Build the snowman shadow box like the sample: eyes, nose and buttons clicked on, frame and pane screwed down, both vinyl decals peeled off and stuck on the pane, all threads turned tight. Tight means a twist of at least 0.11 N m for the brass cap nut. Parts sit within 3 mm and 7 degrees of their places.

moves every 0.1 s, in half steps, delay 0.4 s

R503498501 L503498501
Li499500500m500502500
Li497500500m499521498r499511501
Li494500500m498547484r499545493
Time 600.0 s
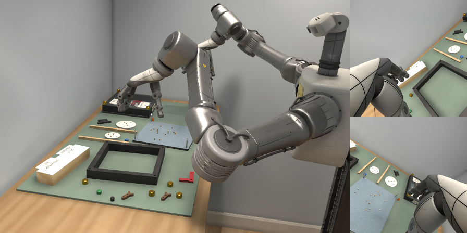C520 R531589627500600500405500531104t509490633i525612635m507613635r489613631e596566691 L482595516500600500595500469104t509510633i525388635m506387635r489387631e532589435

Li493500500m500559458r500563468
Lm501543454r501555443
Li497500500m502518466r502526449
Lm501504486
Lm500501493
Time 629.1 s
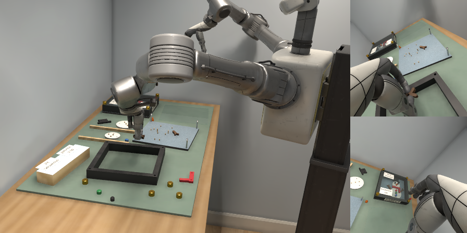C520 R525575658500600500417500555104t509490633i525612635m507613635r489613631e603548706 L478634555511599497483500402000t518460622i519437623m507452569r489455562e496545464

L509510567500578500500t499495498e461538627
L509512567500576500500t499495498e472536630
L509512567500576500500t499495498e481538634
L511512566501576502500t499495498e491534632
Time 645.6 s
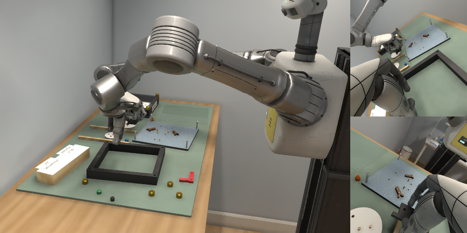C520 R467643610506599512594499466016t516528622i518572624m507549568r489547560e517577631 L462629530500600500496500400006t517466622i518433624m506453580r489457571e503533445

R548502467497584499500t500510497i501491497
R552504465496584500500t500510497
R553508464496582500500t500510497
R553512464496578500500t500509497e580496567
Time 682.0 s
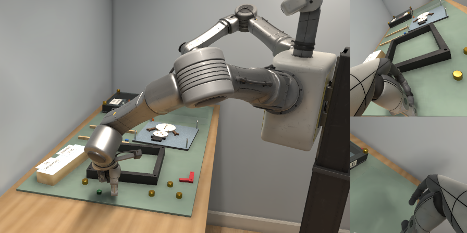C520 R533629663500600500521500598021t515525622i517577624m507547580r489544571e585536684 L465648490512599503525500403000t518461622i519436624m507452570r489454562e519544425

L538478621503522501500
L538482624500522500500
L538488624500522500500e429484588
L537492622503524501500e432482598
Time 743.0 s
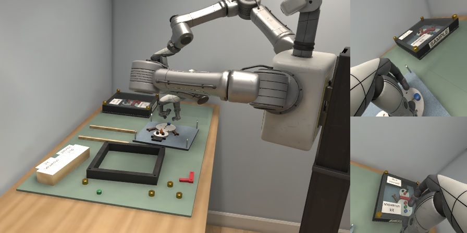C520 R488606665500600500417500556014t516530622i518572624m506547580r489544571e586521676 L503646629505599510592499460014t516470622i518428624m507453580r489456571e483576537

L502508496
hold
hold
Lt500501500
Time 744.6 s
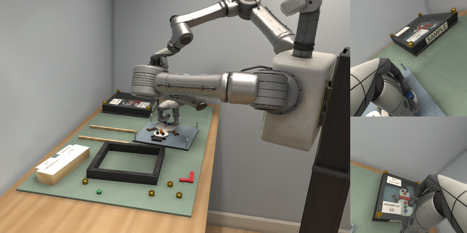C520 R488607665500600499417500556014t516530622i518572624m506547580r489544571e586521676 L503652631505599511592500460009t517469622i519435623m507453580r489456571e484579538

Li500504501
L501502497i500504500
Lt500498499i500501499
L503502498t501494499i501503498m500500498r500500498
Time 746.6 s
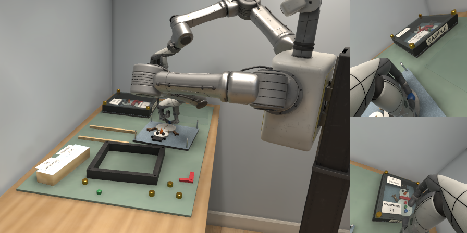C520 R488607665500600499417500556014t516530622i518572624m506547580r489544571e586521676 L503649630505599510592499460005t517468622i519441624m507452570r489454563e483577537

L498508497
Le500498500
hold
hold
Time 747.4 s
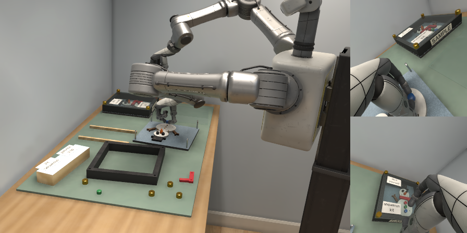C520 R488607665500600499417500556014t516530622i518572624m506547580r489544571e586521676 L500649629505599511592499460005t517468622i519441624m507453573r489455564e482577535

L500504496
L501504497
L501504497
L501504497
L502504499
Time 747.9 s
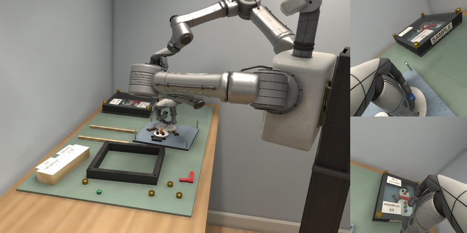C520 R488607665500600499417500556014t516530622i518572624m506547580r489544571e586521676 L500650628505599511592499460005t517468622i519441624m507453573r489455564e482578534

L502502499
hold
hold
Li500502499
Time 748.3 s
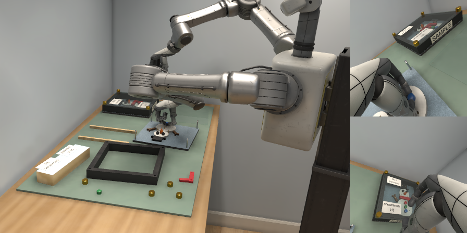C520 R488607665500600499417500556014t516530622i518572624m506547580r489544571e586521676 L500651628505599510592499460005t517468622i519441624m507453573r489455564e482579534

Lt500501500i500501500
Li500499500
L501498497t500501500
Lt500501500i500498500
Lt500502500
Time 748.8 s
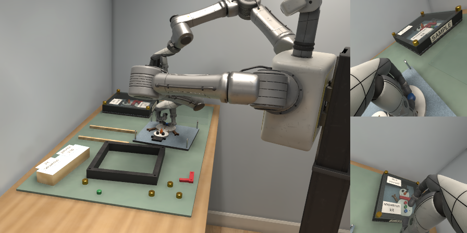C520 R488607665500600499417500556014t516530622i518572624m506547580r489544571e586521676 L500652628505599510592499460005t517468622i519441624m507453573r489455564e482579535

Lt499505500i499495500
Lt499505500i498490500m500500502r500501503
Li499490500m500499504r500501505
Lt500501500r500501505
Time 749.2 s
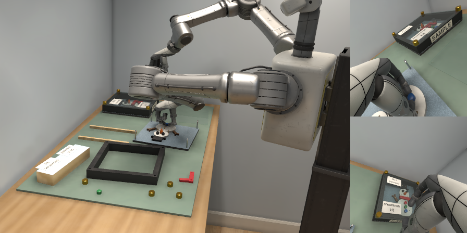C520 R488607665500600499417500556014t516530622i518572624m506547580r489544571e586521676 L500652628505599510592499460007t516469622i519439624m507453573r489455564e482579534

Lt500498500m500500505r500500504
hold
Lt501497500
L502496496m500500501
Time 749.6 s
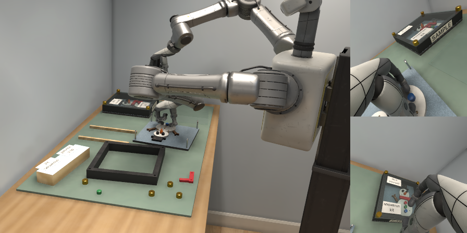C520 R488607665500600499417500556014t516530622i518572624m506547580r489544571e586521676 L500652628505599510592499460017t516474622i518429624m507453575r489456568e482579534

L505492497
L507486496t500499500
L507484496
L504486495
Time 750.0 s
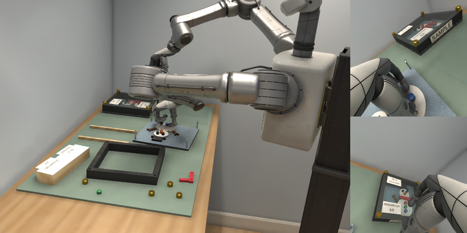C520 R488607665500600499417500556014t516530622i518572624m506547580r489544571e586521676 L500652628505599510592499460015t516472622i518428624m507453579r489456571e482579534

L502490496
hold
L501496497
hold
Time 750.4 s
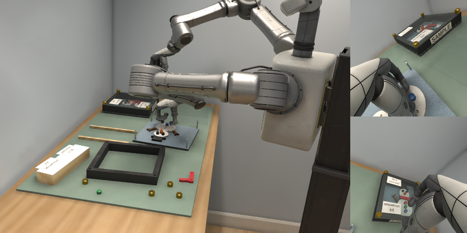C520 R488607665500600499417500556014t516530622i518572624m506547580r489544571e586521676 L501649628505599511592499460014t516471622i518428624m507453580r489456571e482577534

hold
Lt501496500i500504500
L502496499t501495500i500506500
Lt501495500
L502498499t501495500i501506500
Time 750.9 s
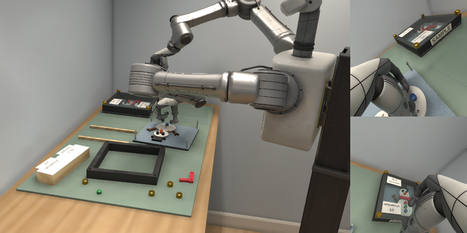C520 R488607665500600499417500556014t516530622i518572624m506547580r489544571e586521676 L501648627505599510592499460014t516471622i518428624m507453580r489456571e482577534

L501500497t501495500i501506500
L501502497t501495500i501506500
L501504497t501495500i501506500
L502508499t501495500i501506500
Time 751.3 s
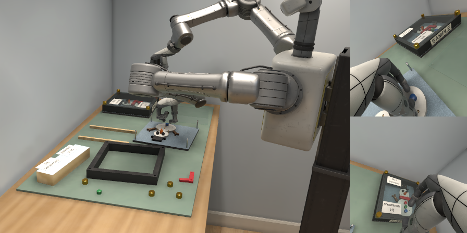C520 R488607665500600499417500556014t516530622i518572624m506547580r489544571e586521676 L501648628505599510592499460006t517465622i518434624m507453580r489456571e482577534

L502514499t501495500i500505499e502506503
L502518496t501495500i500503500
L501522495500500500500t501494498i501505498
L501526495t502483492i503516490m500500497r500500497
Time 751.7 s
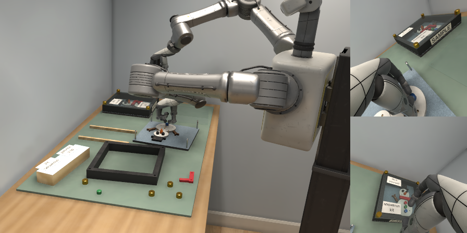C520 R488607665500600499417500556014t516530622i518572624m506547580r489544571e586521676 L501649628505599511592499460000t518459622i520442624m507453580r489456571e482578535

L501526497t504472485i506525481
L501524497t504469483i506527479m500500496r500500497
Lt504470485i506525481m500500497r500500497
Lt499504503i499497503m499500504r500500503
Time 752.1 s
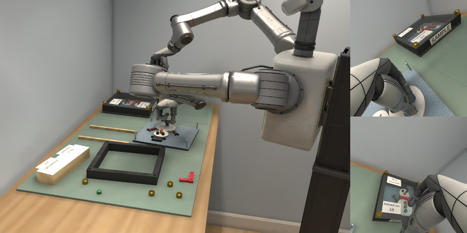C520 R488606665500600500417500556014t516530622i518572624m506547580r489544571e585521676 L501650628505599512592500460000t519456621i521445621m507453579r489456570e482578535

R499500503t500499500 L501518497t499505502i498491503m499500502
R497500518 L501508497t498508503i498487503m500500502
R494500538 L500494496t498510503i497484503m500500502
R492502558502500499500 L501474497t497513503i497483504
R490502571 L500458496t498510501i498488502e497468499
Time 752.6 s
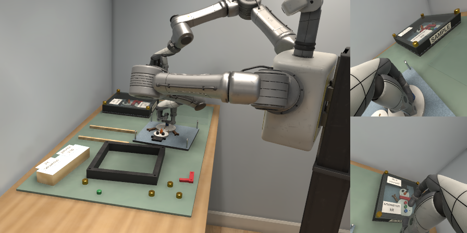C520 R488606665500600500417500556014t516530622i518572624m506547580r489544571e585521676 L501650628505599512592500460000t519457619i520447620m507453578r489456569e483579535

R489506585503502501500 L479462484498496501500t499505500i499496500
R487512598504504500500 L454474473498492501500t500501500
R483524605503504498500 L434478462497486502500
R481532606503504498500 L418472455495480503500i500501500
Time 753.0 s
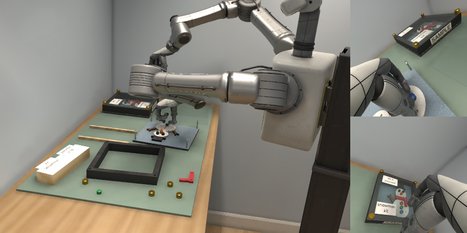C520 R486607675501600500417501556015t516529622i518572624m506547580r489544571e587525679 L501647628505599511592499460010t517468622i518430624m507453580r489456571e482575534

R483542602504504500500e470560508 L409464451492474502500e491464464
R486552599504504500500 L403458448492470502500e493456467
R487566589506504499500 L408458449492472502500
R488578574506504499500 L417464453492476502500
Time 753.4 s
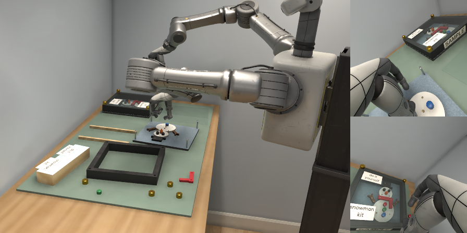C520 R483611698503600501419501558015t516529622i518572624m506547580r489544571e585536683 L489641621503600509595500468014t516471622i518427623m507453580r489456571e479570526

R490584554 L427474459494480501500
R494582538505502501500 L439478466495484503500
R498572520 L453484472497490502500
R501562509503502501500 L466490478498494501500
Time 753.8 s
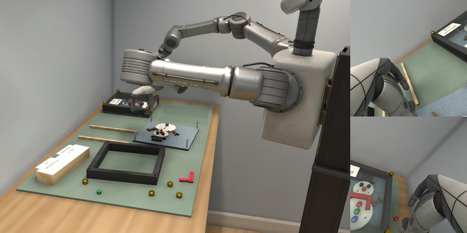C520 R479625719505600504420502560015t516529622i518572624m506547580r489544571e578551684 L469633611501600504599500488014t516471622i518428624m507453580r489456571e478562518

R500548500 L483496487
R499534498
R501518497 L501498497
R502504496
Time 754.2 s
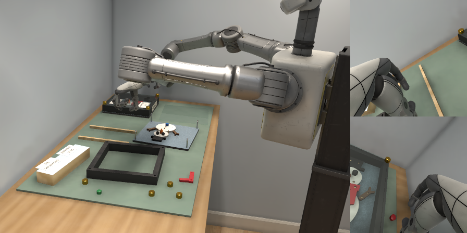C520 R478642728505600506421501561015t516529622i518572624m506547580r489544571e574564683 L456629604500600501600500498014t516471622i518428624m507453580r489456571e477560514

hold
hold
hold
hold
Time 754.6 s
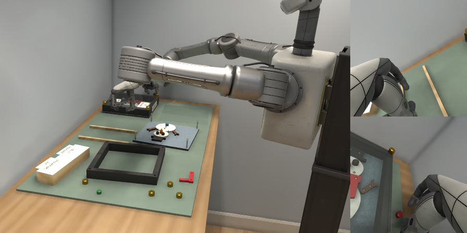C520 R477649728505600506421500562015t516529622i518572624m506547580r489544571e573568683 L454629603500600500600500499014t516471622i518428624m507453580r489456571e477560514

R502496496
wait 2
R500514496
R497532495502502499500
R497534495
R500522496
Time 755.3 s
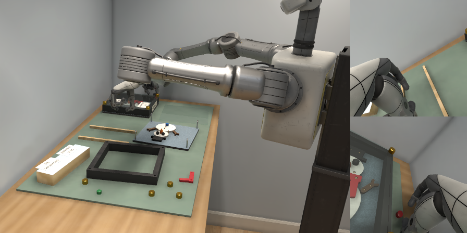C520 R478649728505600506421500562015t516529622i518572624m506547580r489544571e573568683 L454629603500600500600500499014t516471622i518428624m507453580r489456571e477560514

R502512496
R502504496
R502502496
hold
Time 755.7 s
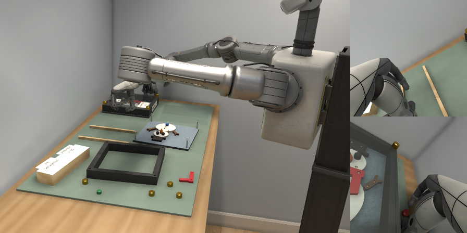C520 R477655728506600507422500563015t516529622i518572624m506547580r489544571e570573681 L454629603500600500600500499014t516471622i518428624m507453580r489456571e477560514

Ri500501500
hold
Rt500502500i500499501
Rt501505500i500496501
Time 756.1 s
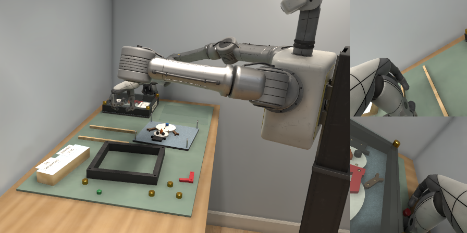C520 R477656728505600507422500563014t516529622i518571623m506547580r489544571e570574681 L455629603500600501600500499014t516471622i518428624m507453580r489456571e477560514

hold
R504502495t501505500i501495500
Rt501505500i501495500
Rt501505500i501495500
Rt501505500i500495500
Rt501502500i500498500
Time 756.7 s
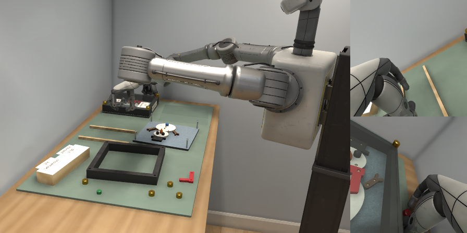C520 R476656728505600507422500563009t517533622i518569624m506547580r489544571e570574681 L454629603500600500600500499014t516471622i518428624m507453580r489456571e477560514

Rt500502499i500498499
R504504495t500504498i500496498m500500497r500500497
Rt500504498
Rt500505499m500500496r500500497
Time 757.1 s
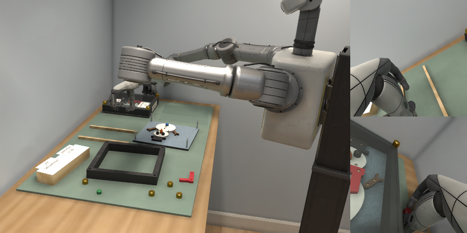C520 R477656728505600507422500563002t518538623i519566624m506547580r489544571e570574681 L455629603500600501600500499014t516471622i518428624m507453580r489456571e477560514

Rt500504499i501496499m500500497r500500497
Rt500504499m500500497r500500497
Rt500504499m500500497r500500497
R504500495t500504499m500500497r500501497
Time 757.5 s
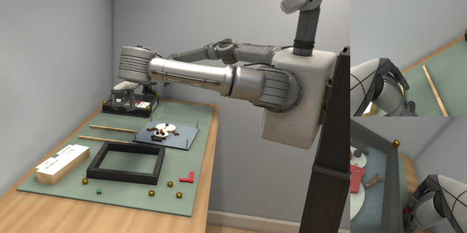C520 R477656728505600507422500563002t518538622i519565623m507547577r489544568e570574681 L454629603500600500600500499014t516471622i518428624m507453580r489456571e477560514

R504496495
R504490495t500504499m500501497r500501498
R504482495
R502472496
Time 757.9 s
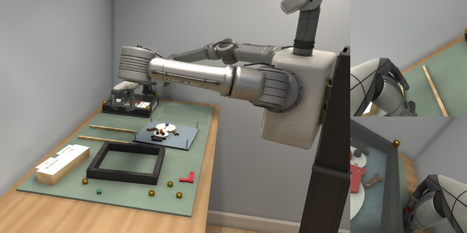C520 R477656728505600507422500563001t518539622i519565623m507547573r489544565e570574681 L455629603500600500600500499014t516471622i518428624m507453580r489456571e477560514

R502458496
R503444494t500504499r500501499
R504430484500498500500
R509422467500496500500
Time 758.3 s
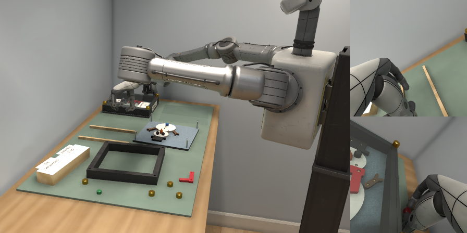C520 R477654728506600507422500562002t518539622i519565623m507548570r489545563e571571681 L454629603500600500600500499014t516471622i518428624m507453580r489456571e477560514

R515422438500496500500
R520428412499494498500
R523440392499494498500
R525454381499492498500 L500494493
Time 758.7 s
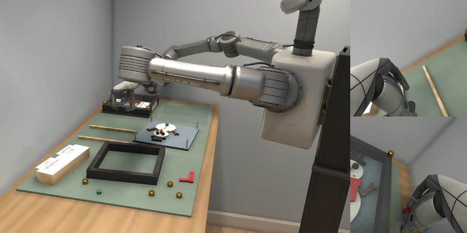C520 R477642726505600507421500562002t518539622i519565623m507548570r489546562e575560684 L454629603500600500600500499014t516471622i518428624m507453580r489456571e477560514

R528468377499492498500e505434481 L500472472500494500500
R529478374499492498500 L500450444500488500500
R528484373499492498500 L501454411500484500500
R527492371499492498500 L500468384500480500500e500478409
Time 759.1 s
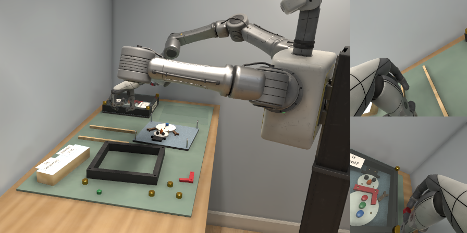C520 R481628706504600508419499558002t518539622i519565623m507548570r489546562e581540683 L455629603500600500600500499014t516471622i518428624m507453580r489456571e477560514

R527498371499492498500 L497482372499476498500e505480402
R528504373498490497500 L497494368499472498500e511484403
R527512375498490497500 L497502368499470498500
R527520375499492498500 L499506367497470499500
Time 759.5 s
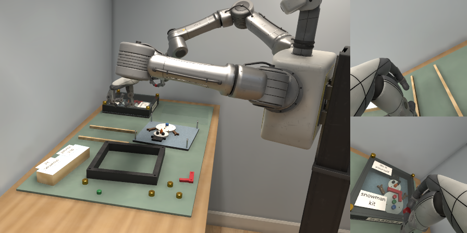C520 R487623680503600508415499553002t518539622i519565623m507548570r489546562e581528678 L454620589499600501600501509014t516471622i518428624m507453580r489456571e477554498

R527528380500492500500 L500510368497472499500
R527536383500492500500 L499514367499472498500
R525546395499494498500e437518451 L499518375499474498500e536496414
R522554411499494498500 L499518387497478499500e537492425
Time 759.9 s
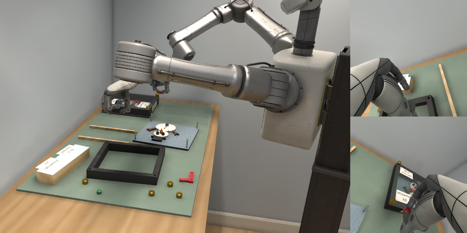C520 R493625652504600508412500547002t518539622i519565623m507548570r489546562e574523671 L454619560499600501596500529014t516471622i518428624m507453580r489456571e481552476

R517558437 L500518405497482499500
R514558457500496500500 L502518420498486501500
R509550476 L502520441498490501500
R505540488500498500500 L502520460499492498500
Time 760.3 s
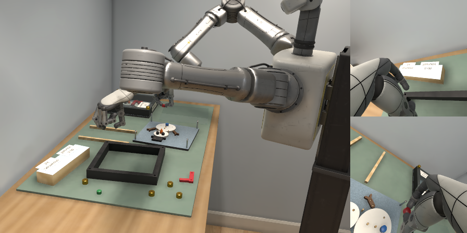C520 R498634628503600508409500542002t518539622i519565623m507548570r489546562e561526660 L453623532500600501588500547014t516471622i518428624m507453580r489456571e489551456

R502524496 L501512478
R503510501 L501504495
L503500501
hold
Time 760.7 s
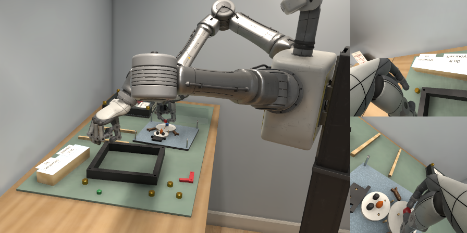C520 R500646619504600508408500540002t518539622i519565623m507548570r489546562e554535656 L453628516500600501583500556014t516471622i518428624m507453580r489456571e495552446

Rt499504498
hold
hold
hold
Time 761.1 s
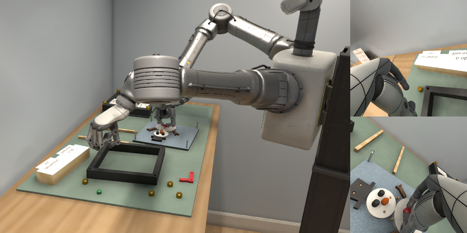C520 R500649619504600508408500540002t518539622i519565623m507548570r489546562e553536656 L453629514500600500582500557014t516471622i518428624m507453580r489456571e495552445

Rt499504499 L504498502
R502500503 L505498504
hold
R504500502t499504499
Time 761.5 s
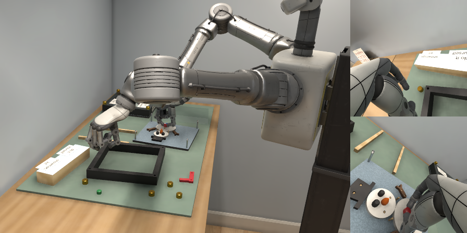C520 R500649619504600508408500540002t518539622i519565623m507548570r489546562e553536656 L453629514500600500582500557014t516471622i518428624m507453580r489456571e495552445

Rt499504499 L503496501
Rt499504499
Rt499504499
R499500503t499504499
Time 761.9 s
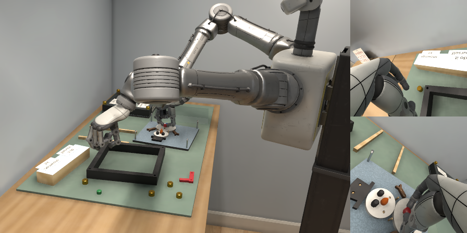C520 R500649619504600508408500540002t518539622i519565623m507548570r489546562e553536657 L453629514500600500582500557014t516471622i518428624m507453580r489456571e495552446

R498504504t499504499
R501506502t499504498
R503504501t499505498i500495499
R503504501t499505498
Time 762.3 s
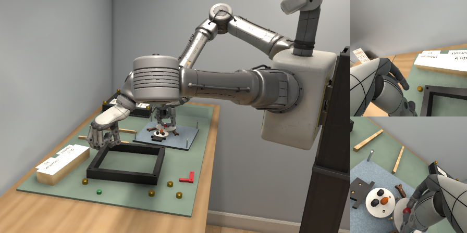C520 R500649619504600508408500540002t518539622i519565623m507548570r489546562e553536657 L453629514500600500582500557014t516471622i518428624m507453580r489456571e495552446

R503504501t499504499
R503504501t499504499
R503504501t499504499
Rt499504499
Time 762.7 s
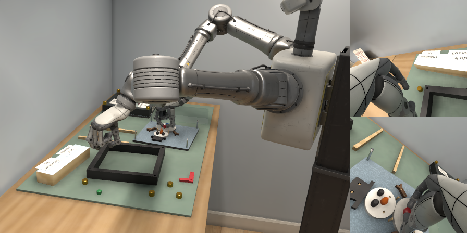C520 R499650620504600508408500540002t518539622i519565623m507548570r489546562e553537657 L453629514500600500582500557014t516471622i518428624m507453580r489456571e495552446

Rt499504499
Rt499505498
Rt499505498
Rt500503499i501498499
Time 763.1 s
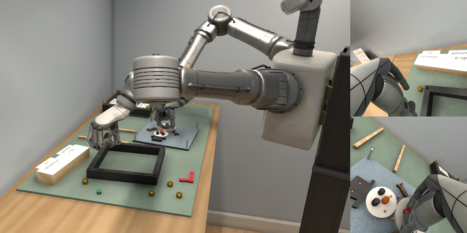C520 R499652619504600508408500540002t518539622i518565624m507548570r489546562e553538657 L453629514500600500582500557014t516471622i518428624m507453580r489456571e495552446

Rt500500501i500499500
R503498501t500499500i500501500
Rt500499500
Rt500499500i500501500
